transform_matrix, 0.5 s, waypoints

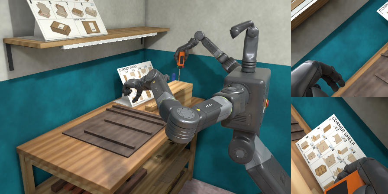R 544 -474 327, 10 -1 -100, 93 35 9, 35, tips 0 21 122, 22 68 125, 6 75 126, -13 68 122, -28 68 109. L 493 272 273, 41 -11 -90, -87 23 -43, 38, tips 15 -20 124, 24 -73 125, 6 -73 125, -10 -40 66, -21 -39 60. Base. Camera -141 1244 689, 46 -82 -34, -86 -50 3
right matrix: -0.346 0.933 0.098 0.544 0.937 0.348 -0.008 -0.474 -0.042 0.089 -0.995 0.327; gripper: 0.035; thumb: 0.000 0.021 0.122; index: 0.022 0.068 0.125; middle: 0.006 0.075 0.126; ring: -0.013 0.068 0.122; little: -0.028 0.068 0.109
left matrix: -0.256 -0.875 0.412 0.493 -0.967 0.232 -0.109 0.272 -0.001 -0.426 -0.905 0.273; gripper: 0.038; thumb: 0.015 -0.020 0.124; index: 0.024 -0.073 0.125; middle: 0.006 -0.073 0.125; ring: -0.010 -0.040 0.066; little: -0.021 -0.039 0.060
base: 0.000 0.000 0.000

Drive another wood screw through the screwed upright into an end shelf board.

right matrix: -0.339 0.938 0.072 0.546 0.940 0.340 0.000 -0.476 -0.025 0.068 -0.997 0.305; gripper: 0.020; thumb: 0.016 0.049 0.116; index: 0.020 0.056 0.122; middle: 0.005 0.064 0.123; ring: -0.012 0.065 0.121
left matrix: -0.256 -0.875 0.410 0.494 -0.967 0.232 -0.107 0.272 -0.002 -0.424 -0.906 0.273; index: 0.024 -0.074 0.125; ring: -0.010 -0.040 0.067
